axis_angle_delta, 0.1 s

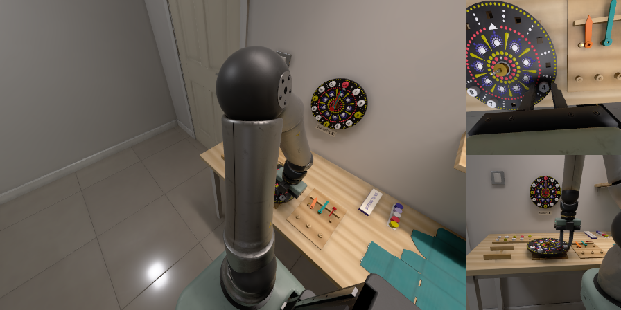R 134 -296 62, 2 0 -100, -100 -1 -2, 31. Base. Camera -7 97 672, 53 -46 -72, -66 -76 0

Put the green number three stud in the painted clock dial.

position: 0.9 -1.2 2.5
